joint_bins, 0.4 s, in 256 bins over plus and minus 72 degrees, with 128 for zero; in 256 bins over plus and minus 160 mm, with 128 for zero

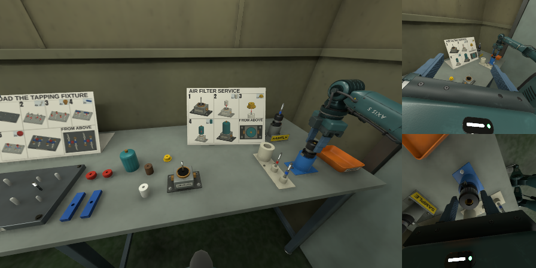R joints 86 55 -70 66 -99 104 111, 535 -438 127, 0 1 -100, -98 18 0, 52. L joints 13 53 63 141 -65 80 3, 278 279 384, 74 -67 -7, -68 -73 -12, 110. Torso joints 378. Base. Head 0 33. Camera 118 0 446, 84 0 -54, 0 -100 0

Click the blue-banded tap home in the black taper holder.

135 128 130 131 127 135 124 121 128 128 128 128 128 128 128 255 128 128 128 128 128 128
